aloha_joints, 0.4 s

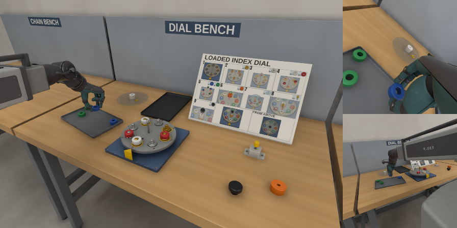R joints -13 83 51 -10 -47 17, 673 134 69, 0 0 -100, 100 1 0, 28, tips 15 26 122, 24 70 123, 6 70 123, -8 29 68, -17 31 60. Torso joints 618. Base. Camera 138 -590 494, 74 45 -50, 50 -86 -3
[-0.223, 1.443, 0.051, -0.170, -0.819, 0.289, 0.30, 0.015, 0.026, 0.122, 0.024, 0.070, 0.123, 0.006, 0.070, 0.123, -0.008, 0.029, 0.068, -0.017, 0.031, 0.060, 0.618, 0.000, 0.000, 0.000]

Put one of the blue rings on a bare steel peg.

[-0.069, 1.473, 0.025, -0.156, -0.845, 0.269, 0.15, 0.015, 0.029, 0.121, 0.023, 0.069, 0.123, 0.006, 0.068, 0.122, -0.008, 0.029, 0.070, -0.017, 0.032, 0.064, 0.618, 0.000, 0.000, 0.000]
